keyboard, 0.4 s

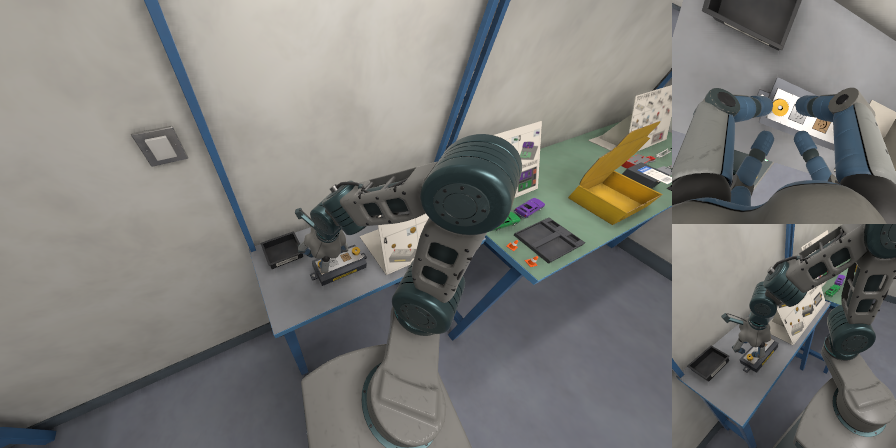R -42 630 452, -13 95 28, 99 10 11, 43, tips 0 -31 158, 31 0 158, 0 31 158, -31 0 158. Base. Camera 761, 0 74 67, 100 0 0

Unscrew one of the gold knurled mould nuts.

> a2 f21 w6 k13 e19 l1 x14 thumb 0 4 -1 index -6 0 -2 middle 0 -6 -2 ring 6 0 -2 B 0 0 -0.1
